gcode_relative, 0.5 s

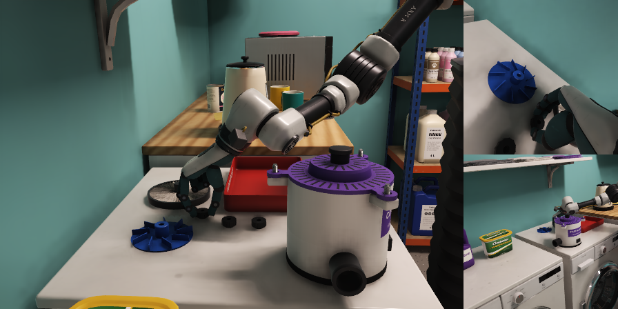R 440 -629 19, 0 0 -100, 27 -96 0, 21, tips 15 29 124, 24 63 125, 7 66 126, -10 43 56, -22 42 51. Base. Camera 1108 -275 354, -88 -38 -28, -38 92 -3

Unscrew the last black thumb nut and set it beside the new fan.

G91 G1 X0.0 Y0.0 Z0.0 A0.0 B0.0 C0.0 S32.6
M100 (thumb) -1.0 -22.8 4.1
M100 (index) 1.7 16.1 2.6
M100 (middle) -0.6 12.7 1.7
M100 (ring) 0.1 -0.6 1.0
